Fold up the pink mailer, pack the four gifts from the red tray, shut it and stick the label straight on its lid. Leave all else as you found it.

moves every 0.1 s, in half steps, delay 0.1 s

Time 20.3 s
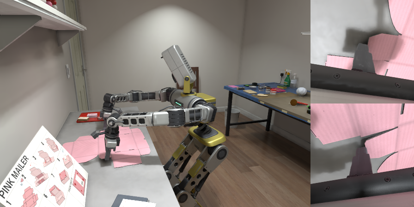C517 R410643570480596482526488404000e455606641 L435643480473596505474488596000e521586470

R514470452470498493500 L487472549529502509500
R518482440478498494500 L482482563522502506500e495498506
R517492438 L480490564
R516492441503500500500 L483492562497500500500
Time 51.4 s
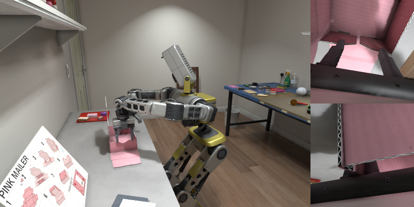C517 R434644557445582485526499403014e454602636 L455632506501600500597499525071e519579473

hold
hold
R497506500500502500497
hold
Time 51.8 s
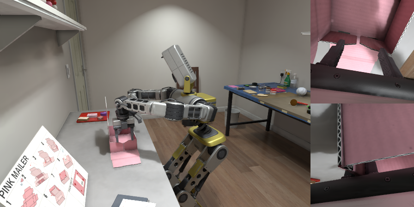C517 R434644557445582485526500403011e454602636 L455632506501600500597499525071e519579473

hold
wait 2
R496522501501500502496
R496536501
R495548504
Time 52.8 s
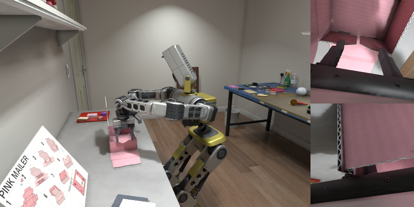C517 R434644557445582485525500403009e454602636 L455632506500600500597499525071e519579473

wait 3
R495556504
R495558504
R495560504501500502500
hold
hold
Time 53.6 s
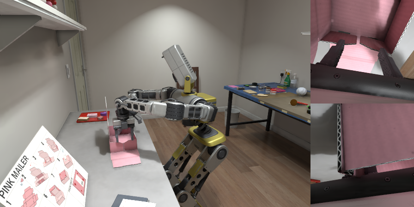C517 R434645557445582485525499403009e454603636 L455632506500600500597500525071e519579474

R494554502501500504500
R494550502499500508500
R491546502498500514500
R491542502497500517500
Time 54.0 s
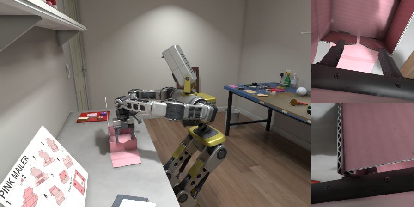C517 R435645557446583485525499403010e454603636 L455632506501600501597499525071e519579474

R491542502497500517500
hold
hold
R492524499500500510500 L496496488
R492510496501500504500 L497474480498498501493
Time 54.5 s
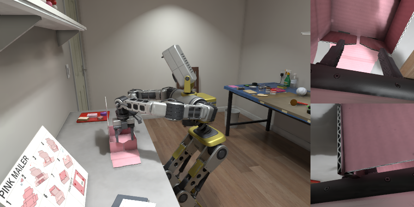C517 R435645557446583485525499403010e454603636 L455632506501600500597499525071e519579474

R491506494 L500472470500486503500
R491506494498500504500 L504486465500468503485
R492508496495500504500 L507500452500442500500
R493508500492502503500 L508502444500420500481e524492482
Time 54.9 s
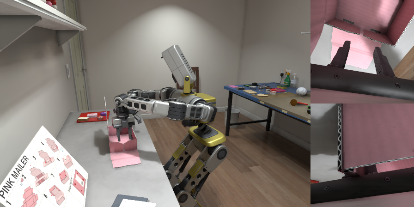C517 R434645557447583485526500404010e454602636 L456627499500600500591500541049e522578471

R493506500491502504500 L508504437500400500500e529490481
R493506500490500503500 L509504431499388498483
R493508498487500502500 L509506428499388498500
R492508499487502502500 L512506429500394500488
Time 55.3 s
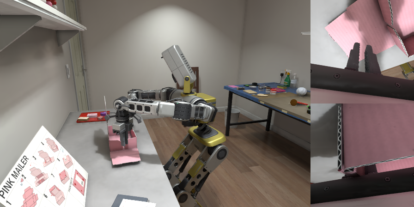C517 R434645557448583481526494404009e454603638 L458628485500600500538500592013e527577467

R493508498490502503500 L512508432500410500500e524498485
R493508498492502503500 L511510434500432500500
R493508498 L510522440499460498500
L511540447500482500500
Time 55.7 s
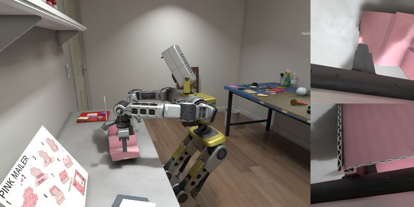C517 R434645557449583476526488404009e455604641 L460629470500600500479500598000e532577464

L506560468503494500500
L501568492507498502500
L496554515516500505500
L490528530528500507500
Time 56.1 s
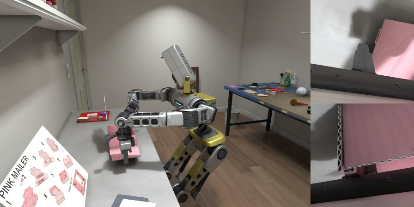C517 R434645557449583476526488404009e455604641 L462641465499600504474496596000e534583460

R493506498503500508500 L488498534534500509500e507516492
R493508498509500508500 L489476533536500511500e514506492
R495508496513500511500 L487460539537500517500
R495508496513500511500 L484456542537498523500
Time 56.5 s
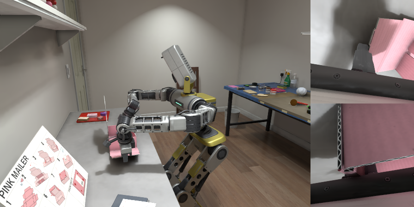C517 R434645557448583481526495404009e455603639 L460639471491595529475470592000e536587458

R495508496506500508500 L481458541534492529500
L478458541531486535514
L477466539526480538500
L479476535521476539538
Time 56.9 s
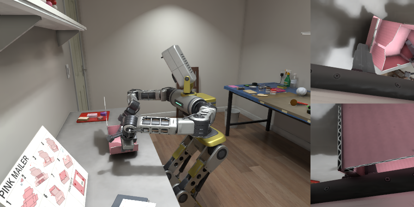C517 R434645557447583486526500403009e454602636 L457631479472584547478447582000e544590454

L479488533517474537500
L481498534513472535518
L485502533510474530500e541506492
L486504535508480524500
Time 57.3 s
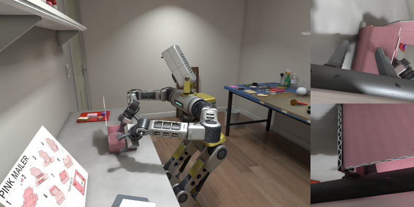C517 R434645557447583486526500403009e454602636 L452628488439563548481429568056e556595450

L484498549505488516500
L482494560502494506500
L482498560
L483508555497500500500
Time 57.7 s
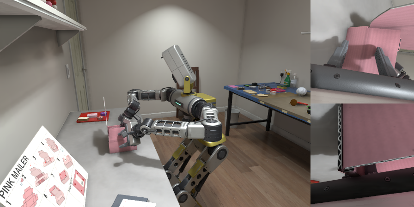C517 R434645557447583485526500403009e454602636 L449627499429555544483426565056e557593450

L486512545490500497500
L490512537481502494500
L494512522466502491500e460452520
L497514512452502486497
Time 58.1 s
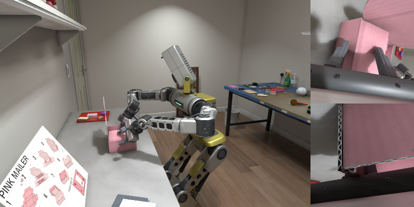C517 R434645557447583486526500403010e454602636 L447629507430561538481433572056e550589452

L498514507445500483500
L498516504445500483494
L498520501448502484500
L498522501452502486496
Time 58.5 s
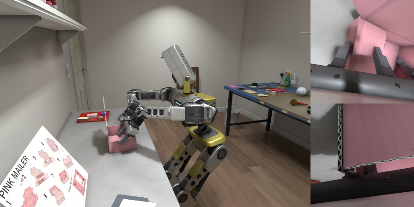C517 R434645557447583486526500403009e454602636 L447631507438578510475468592048e540578459

L500528497458500486500e452472540
L500534497466500488497e458478538
L499536496477500492500
L501546494486500495500
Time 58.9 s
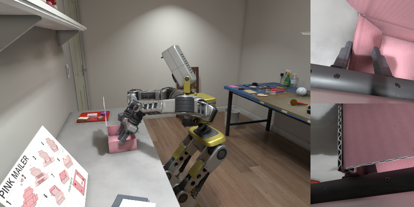C517 R434645557447583486526500403009e454602636 L447635507443581487474498597042e530571468

L501548492491500494500
L502542489491500494496
L502528486492500496500
L502518486495500496491
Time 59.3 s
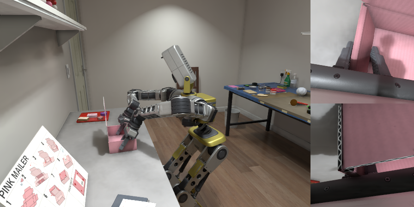C517 R434645557447583486526500403009e454602636 L447642506445581482475504597037e526573470

L505508486
L504504485500498497490
L503504483503498498490
L502506486502498499490
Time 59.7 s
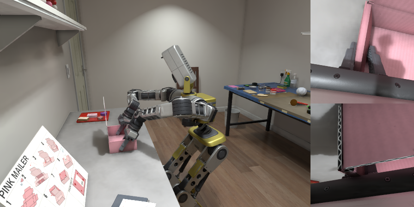C517 R434645557447583485526499403009e454602636 L448643505444581484475502597023e527574468

L502506486500498497490
L502506489500498497490
L500506490
hold
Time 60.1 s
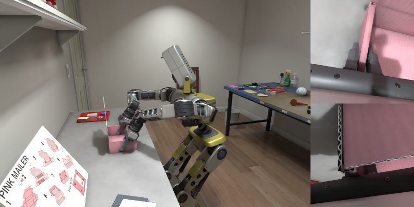C517 R434645557447583485526500403009e454602636 L448643504444582487475498597015e530575466

hold
hold
L500506493495500496505
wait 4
L500504493496500498510
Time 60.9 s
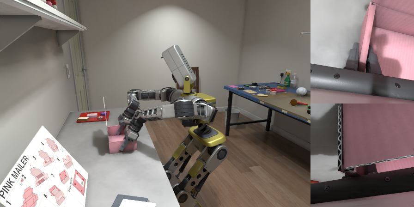C517 R434645557447583485526500403009e454602636 L448643504444582487475498597015e530575466

L500504493496500498506
L498502494
L500502493499498498497
L500500493
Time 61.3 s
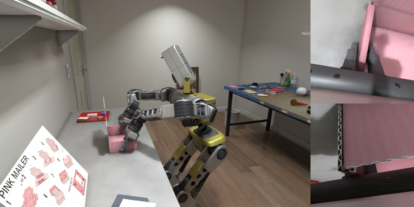C517 R434645556447583485526499404009e454602636 L448643504444582486475499597019e529575466

L498500491497498500497
hold
L498500491497500500497
hold
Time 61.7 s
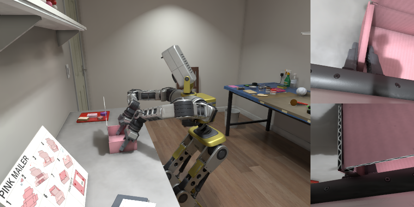C517 R434645556447583485526499404009e454602636 L448643504444582486475499597017e529575466

L498500491497498500497
L498500491497498500497
L498500491496500498497
L498500491496500498497
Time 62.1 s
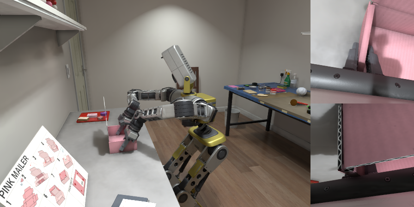C517 R434645556447583485526499404009e454602636 L448643504444582487475499597016e530575466

L500500493497498500497
hold
L498500491497500500497
L497500492496500498497
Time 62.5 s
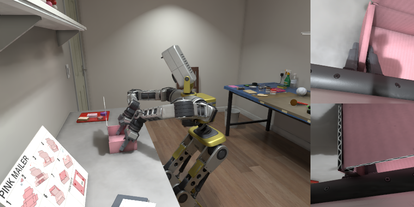C517 R434645556447583485527499404009e454602636 L448643504444582486475499597016e530575466

L500500493496498498497
L500500493
L500500493497500500497
hold
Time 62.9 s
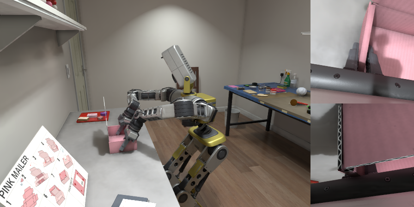C517 R434645556447583485526499404009e454602636 L448643504444582486475499597015e529575466

L498502494497500500497
L498502494497498500497
hold
hold
L500498493497500500493
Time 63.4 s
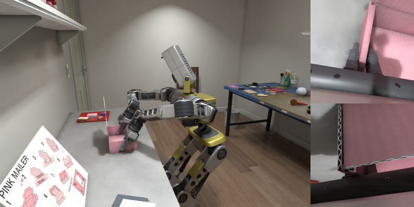C517 R434645556446583485526499404009e454602636 L448643504444582486475499597015e529575466

L498498491497500500493
L498498497497500500495e498492504
L499498498500500500495e500492503
L499498498
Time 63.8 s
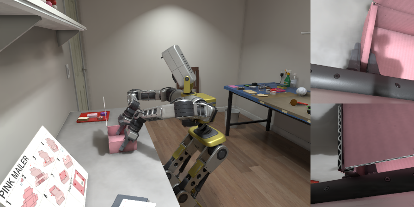C517 R434645556446583485526499403009e454602636 L448643503445582485475500597009e529574466

hold
L499502498500500500507
L499520498501500502500
L497538500501500504500
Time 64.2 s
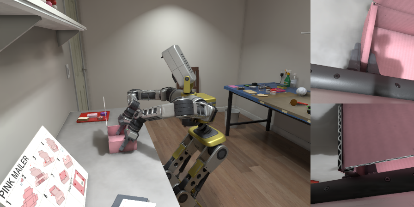C517 R434645556446583485526499403009e454602636 L448643503445582485475501597009e529574467

L497546500497500510507
L497550500497500512507
L499550498
hold
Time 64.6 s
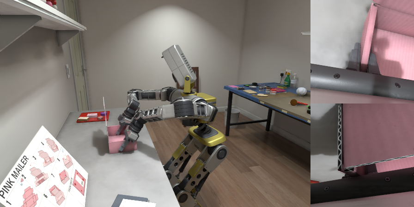C517 R434645556447583485526499403009e454602636 L447644503442580484474501597010e529575466

hold
hold
R493498500499500506521 L497530500500500497490
R488484501 L494512502501502492521e493496508
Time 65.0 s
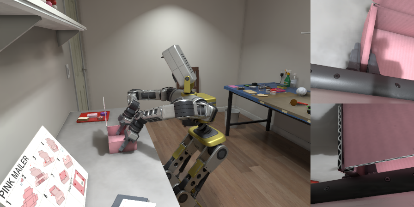C517 R434645556447583485526499403009e454602636 L447644503441579484474500597010e529575466

R488464501 L494502502503502490500e494490509
R494446499 L495494504
R500434503500500500500 L498468501502500499500
R497434517502502493523 L503446500503500500506
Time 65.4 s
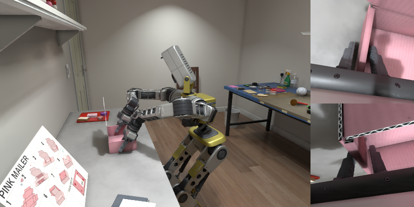C517 R432640557445582485526500403030e454599636 L447644503445582485475501597031e529574467

R489452556507504475500 L515426494512500493500
R481474596511506457511 L531416485521502487509
R473490619511506457500 L534418465514512489500
R466496619508506467500 L531432445504522495512e566498469
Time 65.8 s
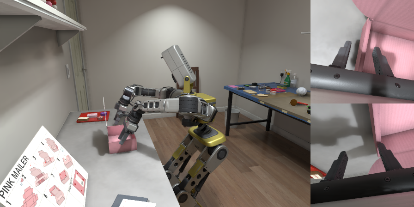C517 R430628568460591490523500403064e456594644 L450628502449585492475494597046e536570464

R456502612506506481500 L527444418494534499500e569510466
R443508604502504493500 L525450402490544500509e565522467
R430514601502504499500 L520458403490544500500e551524475
R421518598500504500500 L517466418490538500500
